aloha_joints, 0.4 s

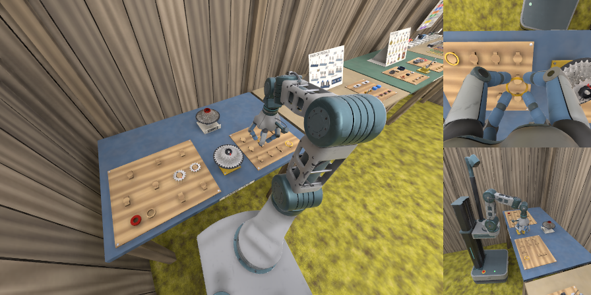R joints 59 -50 -3 116 1 66 -67, 441 -197 138, 1 -1 -100, 55 84 0, 38, tips 0 -29 157, 28 0 157, 0 28 157, -28 0 157. Torso joints 550. Base. Camera 13 140 672, 62 -19 -76, -30 -95 0
[1.037, -0.868, -0.052, 2.030, 0.016, 1.155, -1.177, 0.24, 0.000, -0.029, 0.157, 0.028, 0.000, 0.157, 0.000, 0.028, 0.157, -0.028, 0.000, 0.157, 0.550, 0.000, 0.000, 0.000]

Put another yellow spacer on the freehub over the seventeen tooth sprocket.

[0.850, -0.969, -0.168, 2.114, 0.003, 1.194, -0.878, 0.14, 0.000, -0.026, 0.156, 0.023, 0.000, 0.155, 0.000, 0.023, 0.155, -0.023, 0.000, 0.155, 0.550, 0.000, 0.000, 0.000]
